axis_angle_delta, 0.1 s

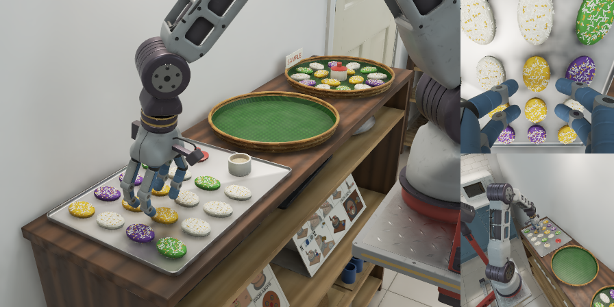R 705 337 47, 18 0 -98, -2 100 0, 45, tips 18 -30 147, 18 30 147, -18 30 147, -18 -30 147. Camera 139 914 544, 50 -73 -46, -83 -56 -3

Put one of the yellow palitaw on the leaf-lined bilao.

position: 0.0 0.0 -0.6; rotation: 0.10 0.04 0.99 0.2; gripper: 4.5; thumb: 0.0 -0.1 0.0; index: 0.0 0.1 0.0; middle: 0.0 0.1 0.0; ring: 0.0 -0.1 0.0
